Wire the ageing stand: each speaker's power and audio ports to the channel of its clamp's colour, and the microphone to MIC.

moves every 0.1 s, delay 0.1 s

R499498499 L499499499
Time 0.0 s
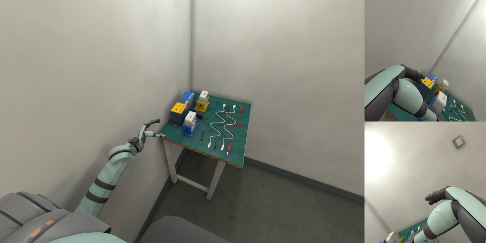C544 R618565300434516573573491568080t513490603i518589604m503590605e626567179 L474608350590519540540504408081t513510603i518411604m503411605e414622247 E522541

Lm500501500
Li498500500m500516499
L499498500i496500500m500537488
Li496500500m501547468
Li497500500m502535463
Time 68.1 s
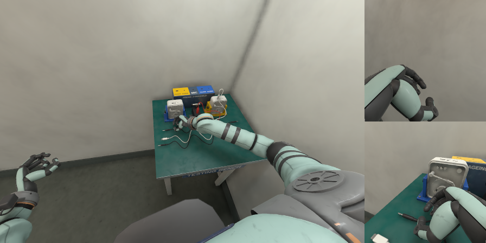C550 R494639356435575488481500598005t515526590i515552591m505536562e590601299 L401604296539519590592504460012t514478591i515444592m505464562e431621183 E479545

hold
R494505499500502501500
R488512498500503502500
R489513498500502502500
R494511498500501502500
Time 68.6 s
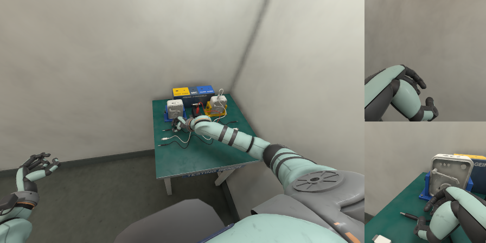C550 R492642356433574489484500599005t515526590i515552591m505536562e587604298 L401604296539519590592504460012t514478591i515444592m505464562e431621183 E479545

R497509499
R499507499
R500503499
hold
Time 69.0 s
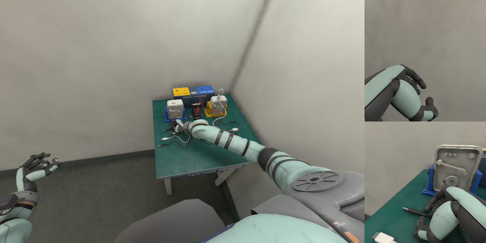C550 R490647356432572490485500599005t515526590i515552591m505536562e585606297 L401604296539519590592504460012t514478591i515444592m505464562e431621183 E479545

hold
Rt499503501i500498501
Rt499505501i500496501
hold
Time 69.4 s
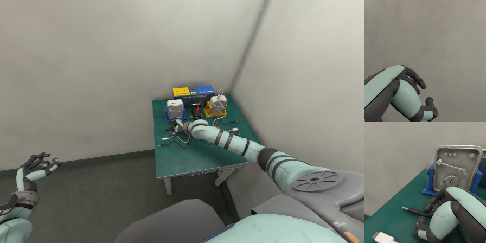C550 R490647356432572490485499599005t515527590i515552591m505536562e585606297 L401604297539519590592504460012t514478591i515444592m505464562e431622183 E479545

Ri500495500
Rt499503500i500495500
Ri500495500
Rt499503500i501495500
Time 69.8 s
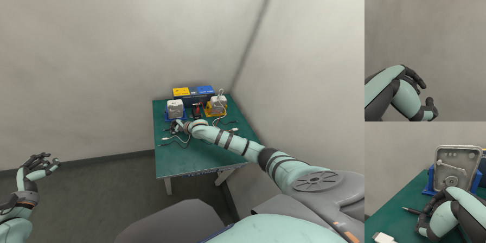C550 R490647356432572490485500599000t515531591i515547592m505536562e584606297 L401604297539519590592504460012t514478591i515444592m505464562e431622183 E479545

Rt499499500i500499500
Rt500504497i501495497m500500499
Rt500510494i502491494m500500498
Rt501513492i503488492m500500497
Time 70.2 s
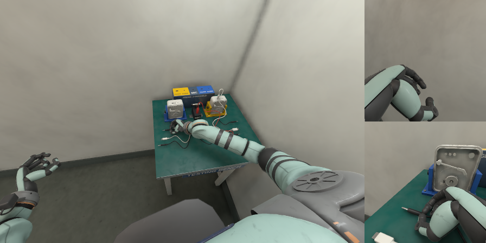C550 R490647356432572490485500599000t516531591i516546592m505536562e584606297 L401604297539519590592504460012t514478591i515444592m505464562e431622183 E479545

Rt501513493
Rm500500497
hold
Rm500500497
Rt501515491i503486491
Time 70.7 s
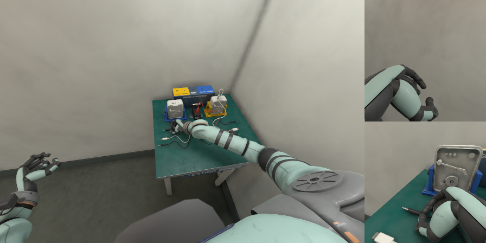C550 R490647356432572490485500599000t516531591i516546592m505536558e585606297 L401604297539519590592504460012t514478591i515444592m505464562e431622183 E479545

R501497499t502518489i504484489m500500497
R501491499t502518488i504483488
R500480499t502516490i504485489m500500498
R500470499t501512493i502488492m500501498
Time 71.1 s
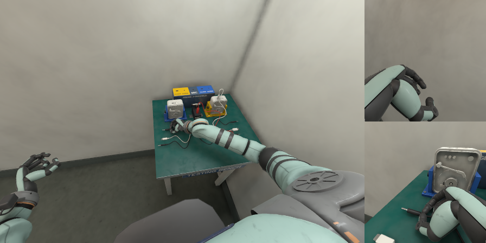C550 R490644356432572489485500599000t515532590i516545592m505536554e585606297 L401604296539519590592504460012t514478591i515444592m505464562e431621183 E479545

R500463499t501508496i502491495
R500460499
R500462499500500500500t501509495i502490494m500501499
R500466499i502491494
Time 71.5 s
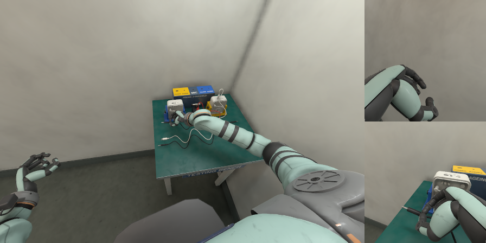C550 R490628356432573490485500599000t515532591i516545592m505537553e588602300 L401604296539519590592504460012t514478591i515444592m505464562e431621183 E479545

R500472499
R500478499
R500487500
R500495499
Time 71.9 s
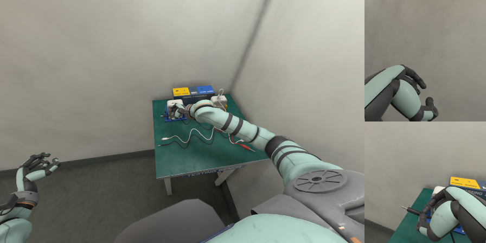C550 R490617356432573490485500599000t515532591i516545592m505538552e589597304 L401604296539519590592504460012t514478591i515444592m505464562e431621183 E479545

hold
hold
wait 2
R500498502500500499500
R500495510501498496500
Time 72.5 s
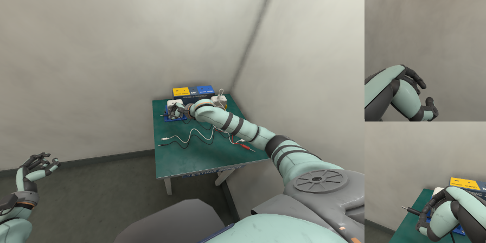C550 R490617356432573490485500599000t515532591i516545592m505538552e589597304 L401604296539519590592504460012t514478591i515444592m505464562e431621183 E479545

R501490521502495491500e488489516
R502485533504492485500e478488521
R504480543507488478500e467485526
R507477548510484471500t501511494i502489493m500500501e457482528
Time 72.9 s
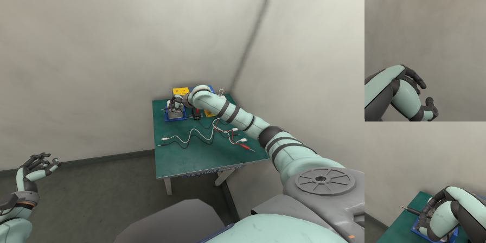C550 R491613368447584487475499597000t515532591i516545592m505538552e583593310 L401604296539519590592504460012t514478591i515444592m505464562e431621183 E479545

R510478548515480464500t501512493i502488492e451482525
R513480545521477461500t502514491i503486490e451487518
R515483540526477461500t502516490i503485489e458494509
R516486535529478464500t502517489i503483488e468503500
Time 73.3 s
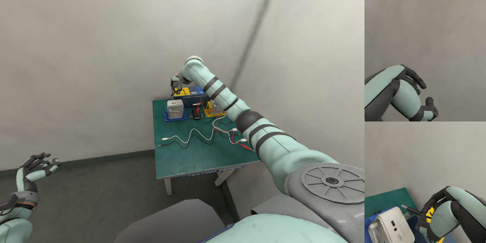C550 R497605389500600504444497583000t515532591i516545592m505538553e564586321 L401604296539519590592504460012t514478591i515444592m505464562e431621182 E479545

R517489531529480468500t503518488i504483487e477512494
R516493527528483473500e484519489
R515496524527486478500e488522486
R513498519523489483500e491521485
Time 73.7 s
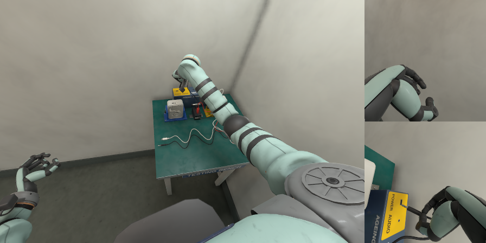C550 R506601406536577553419497559000t515532591i516545592m505538553e552592317 L401604296539519590592504460012t514478591i515444592m505464562e431621182 E479545

R510500514519491488500e492518486
R507501510514494492500e493514488
R505501505509496495500e495509492
R503500502505498497500t502515491i503486490m500500499e497505496
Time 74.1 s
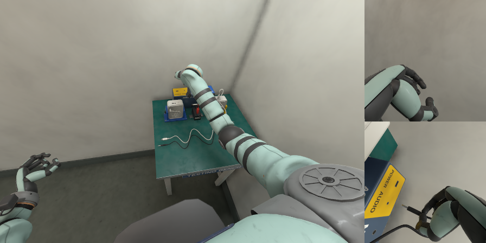C550 R509602412538559571413497549000t515532591i516545592m505538553e549598312 L401604296539519590592504460012t514478591i515444592m505464562e431621182 E479545

Rt501511494i502489493
Rt501509495i502491494
hold
hold
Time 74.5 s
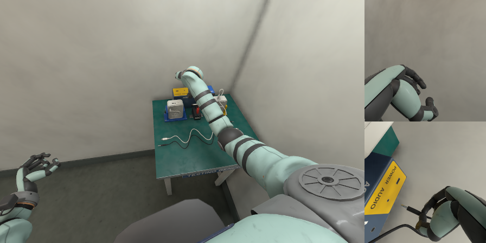C550 R509601412539558572413497549000t515532591i516545593m505538552e549599312 L401604296539519590592504460012t514478591i515444592m505464562e431621182 E479545

hold
hold
hold
hold
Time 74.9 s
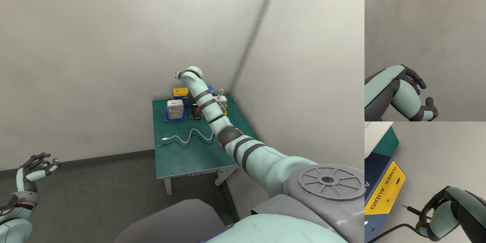C550 R509601412539558572413497549000t515532591i516545593m505538552e549599312 L401604296539519590592504460012t514478591i515444592m505464562e431621182 E479545

hold
hold
R500506497502500498500
R500512496505500496500
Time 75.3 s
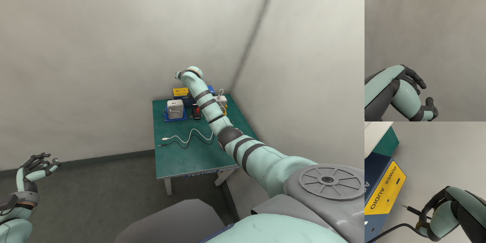C550 R509602412539557572413497549000t515532591i516545593m505538552e549599312 L401604296539519590592504460012t514478591i515444592m505464562e431621182 E479545

R500512497505500496500
R500510497503500497500
R500505498502500498500
hold
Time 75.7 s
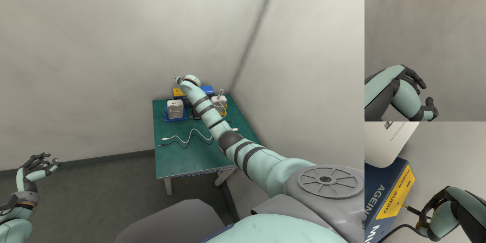C550 R509607411542551575413499549000t515532591i516545593m505538552e550602309 L401604296539519590592504460012t514478591i515444592m505464562e431621182 E479545

hold
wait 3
R502499499
hold
R501498499
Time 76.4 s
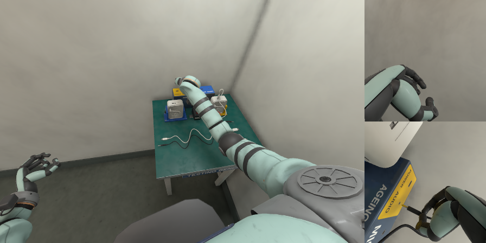C550 R509608411542550576413499549000t515532591i516545593m505538552e550602309 L401604296539519590592504460012t514478591i515444592m505464562e431621182 E479545

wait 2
R500500499
R500502499
R500502499
R500501499
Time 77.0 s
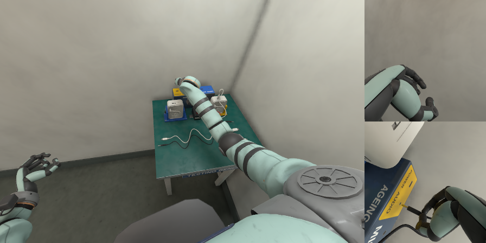C550 R509608411542550576413499549000t515532591i516545593m505538552e550602309 L401604296539519590592504460012t514478591i515444592m505464562e431621182 E479545

R500502499
R501503499
R501502499
Rt501510494i502490493m500500501
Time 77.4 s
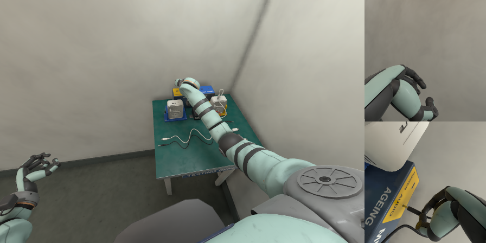C550 R509610411542550576413499549000t515532591i516545593m505538552e550603308 L401604296539519590592504460012t514478591i515444592m505464562e431621182 E479545

Rt501512493i502488492
Rt502513492i503487491
R501500500t502515490i503485489
Rt502517489i503484488
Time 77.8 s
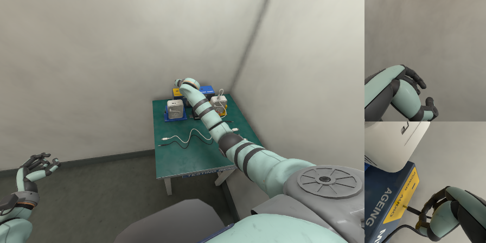C550 R509610411542550576413499549000t515532591i516545592m505538553e550603309 L401604296539519590592504460012t514478591i515444592m505464562e431621183 E479545

Rt503518488i504483487
R501501499t503520486i505481485
R501503499t503521485i505480484
R501506500
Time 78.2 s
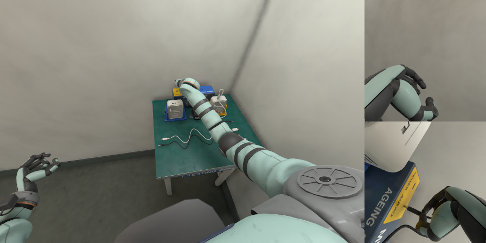C550 R509610411542550576413499549000t515532591i516545592m505538553e550603309 L401604296539519590592504460012t514478591i515444592m505464562e431621183 E479545

R501507500
R502507500
R502508500
R503509501
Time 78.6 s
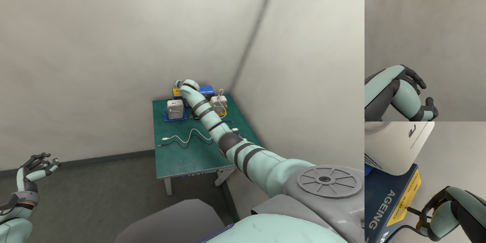C550 R509611412542550576413499549000t515533591i516545593m505538553e550603309 L401604297539518590592504460012t514478591i515444592m505464562e431622183 E479545

R503510501
R503511501
hold
hold
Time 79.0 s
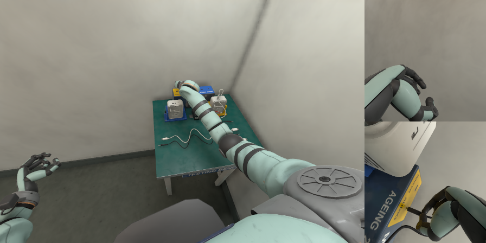C550 R509612412542549576413498549000t514533591i515545593m505538553e550603310 L401604297539518590592504460012t514478591i515444592m505464562e431622184 E479545

R503514502
R504516502
hold
hold
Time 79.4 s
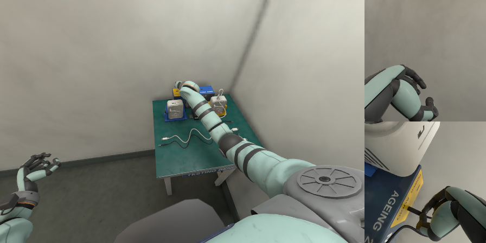C550 R509613413542549576413498549000t514533591i515546593m505538553e550603310 L401604297539518590592504460012t514478591i515444592m505464562e431622184 E479545

R502507501
R502502501
R502499501
R502496500
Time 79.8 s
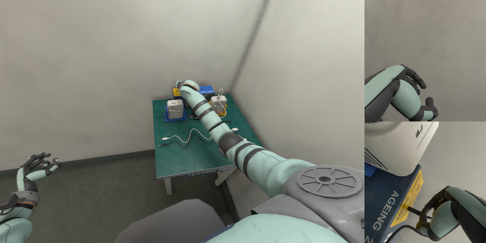C550 R509612412542550576413499549000t515533591i515545593m505538553e550603309 L401604297539519590592504460012t514478591i515444592m505464562e431622183 E479545

R502495499
Rt504519486i505481484
Rt503520486i505480484
Rt503521485i505480483
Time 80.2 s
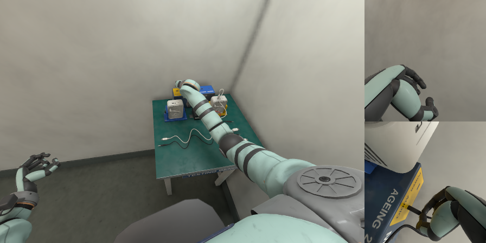C550 R509612411542550575413499549000t515533591i516545593m505538553e551603308 L401604296539519590592504460012t514478591i515444592m505464562e431621182 E479545

hold
R501497498
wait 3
Rt503521484i505479482
Rt502517488i504483487m500500501
Rt500505495i501495494m500498503
Rt500494499i500506498m500498506
Rt499491500i499509499m500499507
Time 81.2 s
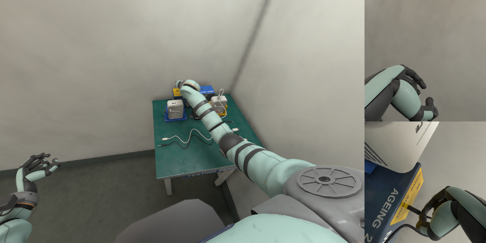C550 R510612411542550576413499549000t515533591i515545593m505537554e551603308 L401604296539519590592504460012t514478591i515444592m505464562e431621182 E479545

Rt499491500i499509500
R500500499t499495500i499505500m500501504
Rt500499500i500501500m500500502
hold
